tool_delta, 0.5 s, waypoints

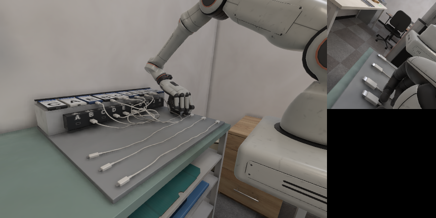R 99 245 755, 12 99 -10, 76 -16 -62, 1, tips 25 51 152, 25 85 157, 9 61 105, -14 57 94, -30 56 85. Base. Camera 254, 1 27 96, 100 -5 0

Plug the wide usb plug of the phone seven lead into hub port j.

R500501507499500500499t500503502i501493499m500500499r500500500l500500500 B500500500
